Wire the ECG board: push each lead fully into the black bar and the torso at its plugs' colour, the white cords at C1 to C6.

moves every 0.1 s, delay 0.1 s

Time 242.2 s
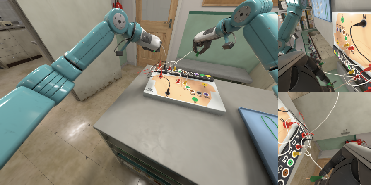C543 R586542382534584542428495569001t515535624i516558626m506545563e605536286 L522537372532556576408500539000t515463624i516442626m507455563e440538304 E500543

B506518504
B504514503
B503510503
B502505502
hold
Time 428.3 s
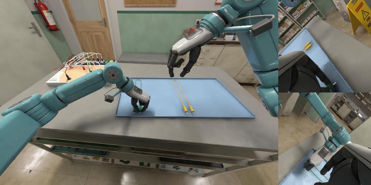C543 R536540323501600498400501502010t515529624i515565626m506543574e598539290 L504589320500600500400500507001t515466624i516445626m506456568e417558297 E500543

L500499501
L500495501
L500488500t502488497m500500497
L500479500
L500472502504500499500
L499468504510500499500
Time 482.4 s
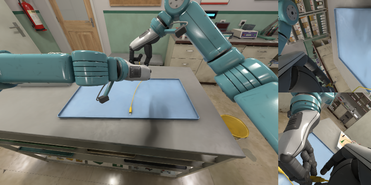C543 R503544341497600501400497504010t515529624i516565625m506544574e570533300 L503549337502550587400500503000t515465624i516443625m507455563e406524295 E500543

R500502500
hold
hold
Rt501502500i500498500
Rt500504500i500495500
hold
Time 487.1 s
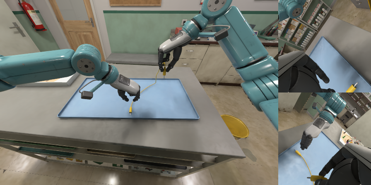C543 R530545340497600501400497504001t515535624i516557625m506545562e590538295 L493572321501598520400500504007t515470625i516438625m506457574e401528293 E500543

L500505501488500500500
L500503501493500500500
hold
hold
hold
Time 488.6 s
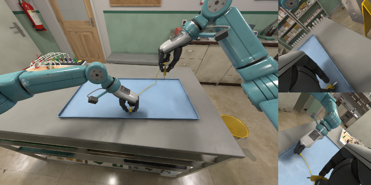C543 R530545340497600501400497504001t515535624i516557625m506545562e590538295 L491588318500600500400500505007t515470625i516438625m506457574e402538294 E500543

L500502501
hold
hold
Lt499496499i500502500
Lt499493500i500504500
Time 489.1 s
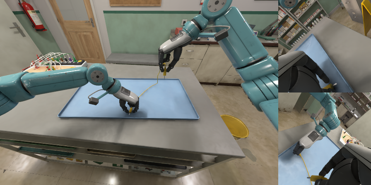C543 R530545340497600501400497504001t515535624i516557625m506545562e590538295 L491589318500600500400500505007t516470625i516438625m506457574e402538294 E500543

Li500505500
Lt500495500i500505500
Lt500498499i500502499
Lt501494498i501505498m500500499
Rt503515495i503486495 Lt501491497i501509497m500500497
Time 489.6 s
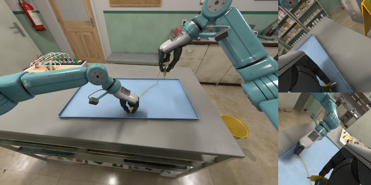C543 R530545340497600501400497504001t515535624i516557625m506545562e590538295 L492589318500600500400500505001t515465625i516441626m506457574e402538294 E500543

Lt501489497i502510497
Lm500500497
Lt501489497i502510497m500500497
Lm500500497
Lm500500497
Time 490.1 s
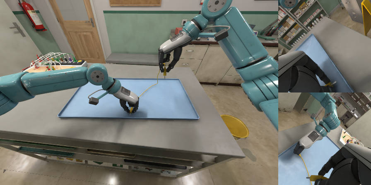C543 R530545340497600501400497504001t516536624i518557625m506545562e590538295 L491589319500600500400500505000t515463624i516442625m506456570e402538294 E500543

hold
Lm500500497
L500499500
L500495499m500500497
R505499502501501500500 L500488499
R513499506503504499500 L500480500m500499498
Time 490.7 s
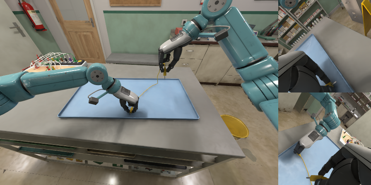C543 R530545340497600501400497504001t516536624i518557625m506545562e590538295 L491588318500600500400500505000t515463624i516441626m506456565e402538294 E500543

R522499512504507498500 L504473503502500500500
R531499517506510497500 L510468509506501499500e508482504
R538498520507512496500 L518467518511504498500e514481507
R539498520508513496500 L527467527516506497500e521484510
R539498520508513496500 L533468532520508496500e526487511
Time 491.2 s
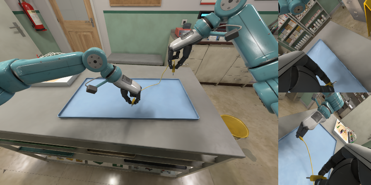C543 R541545346501600508401500516001t516536624i518557625m506545562e596537291 L494575321501600506400501506000t515463624i516441626m506455564e405530296 E500543

R539498520508512496500 L535468535522509495500e527489510
R538498520508512496500 L535469535523508495500
R538499521508512496500 L535470535523508495500
R539499521508512496500t504514495 L535470536523508495500
R538498520508513496500 L535470536523508495500
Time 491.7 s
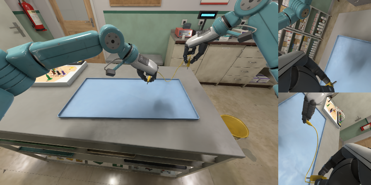C543 R563544356512597520408503538001t516536624i518557625m506545562e604535287 L513558339513590541402504522000t515463624i516441626m506455564e420525301 E500543

R538498520508513496500 L532472534522508495500
R538498521508513496500 L529475531520508495500
R538498521508512496500 L525479528517506496500
R538499521508512496500 L521483523514505497500
R537499520508512496500e505496496 L516487517511504497500
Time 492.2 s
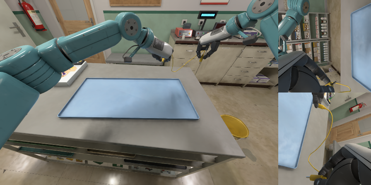C543 R586542368526592530420503561001t517536624i518557626m506545562e608534284 L532541359530566569408501538000t515463624i516441626m506455564e436525303 E500543

R534499519507511496500 L510492512508502498500
R527499515506509496500 L505495507505501499500
R518499510504506497500
R510499506503504499500
L500500500
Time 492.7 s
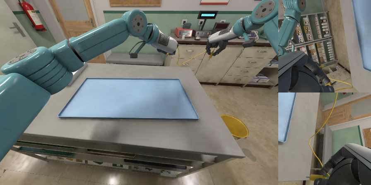C543 R603542377537586534433500574001t517536624i518557626m506545562e609533283 L538537365535556575409499542000t515463624i516441626m506455564e442526303 E500543

hold
hold
hold
hold
Lt502490496m500500499
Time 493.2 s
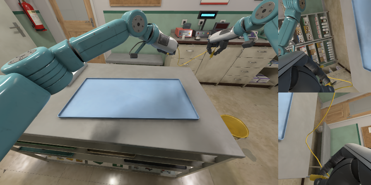C543 R604542377538586535434499575001t517536624i518557626m506545562e609533283 L538537365534556575409499542000t515463624i516441626m506455564e442526303 E500543

hold
B502504502
B504510504
R499500501 B507517507
B509524510
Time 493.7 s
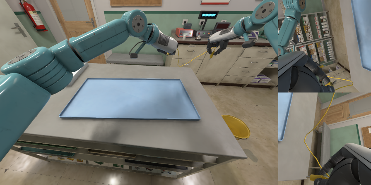C543 R604542377538586535434499575001t517536624i518557626m506545562e608533283 L537537365534556575409499542000t516463624i516441626m506455563e442526304 E500543

R499500500 B512530513
B514536516
B516542519
B518547521
B520551522
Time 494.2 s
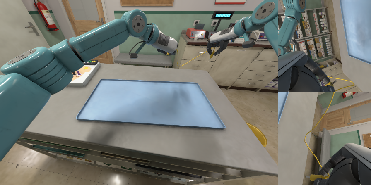C543 R604542377538586535434499575001t517536624i518557626m506545562e609533283 L537537365534556575409499542000t516463624i516441626m506455563e442526303 E500543

B521555524
B523559526
B524562527
B524563527
Lt500491497i501511496 B524564528
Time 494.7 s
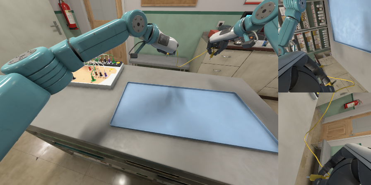C543 R604542377538586535434499575001t517536624i518557626m506545562e609533283 L538537365534556575409499542000t516463624i516441626m506455563e442526303 E500543

B524565529
B524565529
B524564528
B524562527
B523560526
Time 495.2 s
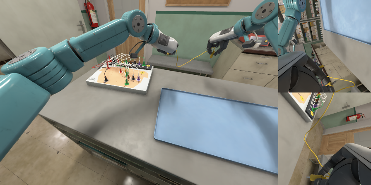C543 R604542377538586535434499575001t517536624i518557626m506545562e609533282 L538537365535556575409499542000t516463624i516442625m506455563e442526303 E500543

B522556524
B520552523
B519548521
B517543519
B515538517
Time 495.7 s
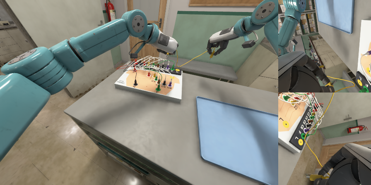C543 R604542377538586535434499575001t517536624i518557626m506545562e609533283 L538537365535556575409499542000t516463624i516442625m506455563e442526303 E500543

B512532514
B510525511
B508519508
B505512505
B502505502
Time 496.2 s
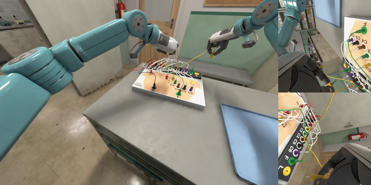C543 R604542377538586535434499575001t517536624i518557626m506545562e609533282 L538537365535556575409499542000t516463624i516442625m506455563e442526303 E500543

Rt501514495
hold
hold
hold
hold
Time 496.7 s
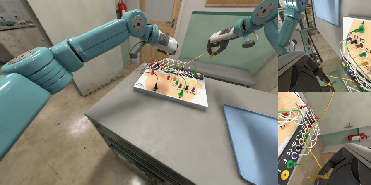C543 R604542377538586535434499575001t517536624i518557626m506545562e609533283 L538537365534556575409499542000t516463624i516442625m506455563e442526303 E500543

hold
R501507503 L506507501
R502515507501500500500 L511516501
R504525511502500499500 L517523502
R505532514 L519525502
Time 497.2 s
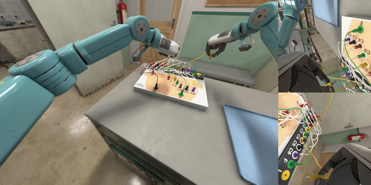C543 R604546379538585535434499575001t517536624i518557626m506545562e609535283 L541541365534556575409499542000t516463624i516442625m506455563e444528304 E500543

R503537514502500499500 L516521502500500499500
R501540511 L510514501
R499536507 L505506501
R498528504 L502502500
R499518502
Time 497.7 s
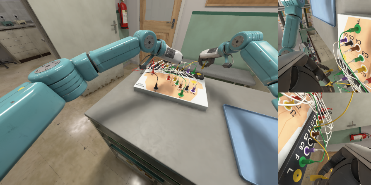C543 R605565385539584537434498575001t517536624i518557626m506545562e608544283 L547549366535556575409500542000t516463624i516442625m506455563e450532303 E500543

R499511501
hold
Lt499491497
hold
hold
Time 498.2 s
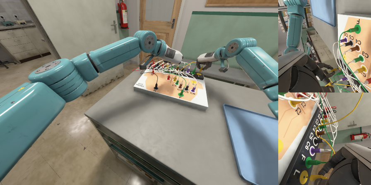C543 R605569385539584537434498575001t517536624i518557626m506545562e608546283 L547549366535556575409500542000t516463624i516442625m506455563e450533303 E500543

hold
hold
R501501500500499501500
R501502499501499501500
R501503499501500501500
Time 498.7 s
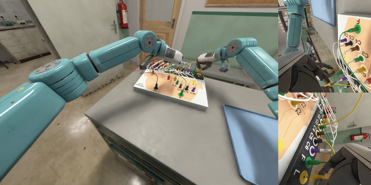C543 R605569385538584538433497574001t517536624i518557626m506545562e608546283 L547549366535556575409500542000t515464624i516442625m506455563e450533303 E500543

R500504500
R499506500
R499507500
R500506499
R501507499
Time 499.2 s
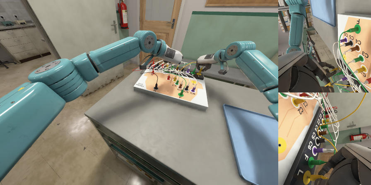C543 R605571385538584539433496574001t517536624i518557626m506545562e609548282 L547549366535556575409500542000t515464624i516442625m506455563e450533303 E500543

R501507500
R501507500
hold
hold
hold
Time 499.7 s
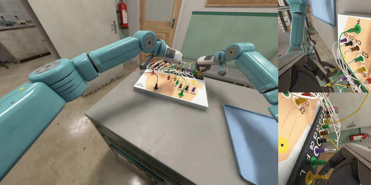C543 R605573385538584539433496574000t516536624i518557626m506545562e609549281 L547549366535556575409500542000t515464624i516442625m506455563e450533303 E500543

R501502500t503512496i501487495
R500500500t501505498i500494498
R501496501496500502500t500499500i500501500
R501493502493500504500
R501491502492500505500t499499500i500502500
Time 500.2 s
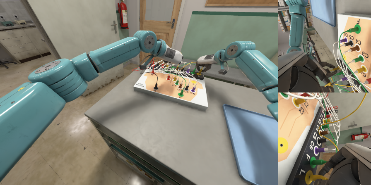C543 R605572385537585537433497574002t517535624i517558626m506545562e608548282 L547549366535556575409500542000t515464624i516442625m506455563e450533303 E500543

R500493501492500504500t500499500
R500496500i500501500
R500499500498500501500t500499500i500502500m500500502 L500500500
Ri499502500m500497505
Rt499501501i499497500m500498512
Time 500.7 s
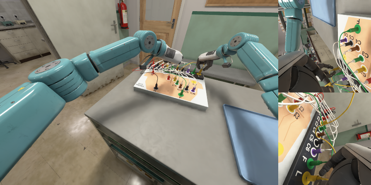C543 R605570385531591528433500574005t516533624i517561626m506545563e602542287 L547549366535556575409500542000t515464624i516442625m506455563e450533303 E500543

Rt499503501i499495500
Rt499504501i500494500
Rt499505500i500494500
R500500500t500506500i501494500
Rt500503499i500496499
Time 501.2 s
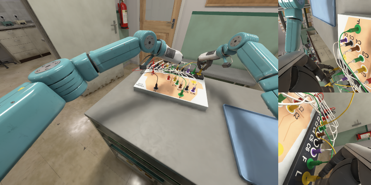C543 R605570385531591528433500574000t515536625i516556626m506543574e602542287 L547549366535556575409500542000t515464624i516442625m506455563e450533303 E500543

Rt501507497i501493497m500500498
Rt501511496i501490496m500500497
Rt501515496i502489496m500500497
R501503499t501511498i501493498m500500497
R501506499t501512497m500500497
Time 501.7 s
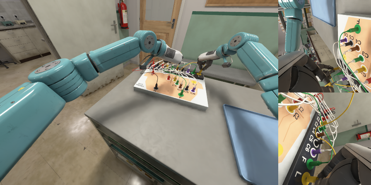C543 R605570385531591528433500574000t515535625i517552626m506543571e602542287 L547549366535556575409500542000t515464624i516442625m506455563e450533303 E500543

R501509499t501514496i501492497m500500497
R502512499t502514496i502490496m500500497
R502514499t502515496i502488496m500500497
R502515499t503512497i502489497m500500497
R502515500m500501498
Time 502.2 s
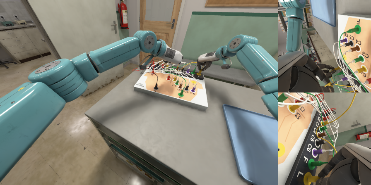C543 R605571385531590529433499574000t513538625i516555627m506544567e604544287 L547549366535556575409500542000t515464624i516442625m506455563e450533304 E500543

R502512501
Rm500500501 Lt501491497i502511496
R503513500
hold
hold
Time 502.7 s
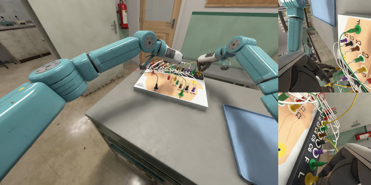C543 R605572385531590529433499574000t513538625i516554626m506544566e604544287 L547549366535556575409500542000t515464624i516442625m506455563e450533304 E500543

R502509500
R501505500m500500501
R501502500t503507498i501494498m500500502
R500499500t502505498i500496498m500500505
R499495500t502497499i499507500m500500506
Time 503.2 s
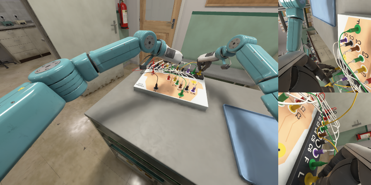C543 R605571385531591528433500574000t513537625i516554626m506544568e603544287 L547549366535556575409500542000t515464624i516442625m506455563e450533303 E500543

R499492499t502491499i499512499m500500506
R498488498t502491499i499515498
R497486497t500493500i499510498
R497478496t500498500i500503500
R499469494i500499501e504483498
